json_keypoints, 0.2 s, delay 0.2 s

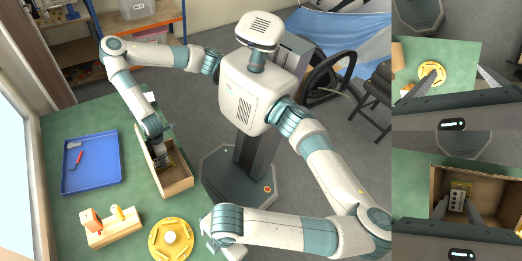R 484 -101 839, -1 0 -100, 22 97 0, 51. L 565 370 1000, 0 0 -100, 0 100 0, 128. Base. Camera 728 472 1815, -38 -49 -78, -78 63 -1
{"right": {"points": [485.1, -101.0, 958.8, 476.2, -135.2, 838.8, 491.9, -66.3, 838.8]}, "left": {"points": [565.1, 370.8, 1119.7, 564.7, 444.5, 999.6, 564.9, 296.5, 999.9]}, "base": [0.0, 0.0, 0.000]}

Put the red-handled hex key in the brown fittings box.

{"right": {"points": [485.5, -101.1, 986.5, 476.7, -135.3, 866.5, 492.5, -66.4, 866.5]}, "left": {"points": [565.2, 370.5, 1119.7, 564.9, 444.3, 999.6, 565.1, 296.3, 999.8]}, "base": [0.0, -0.1, 0.000]}
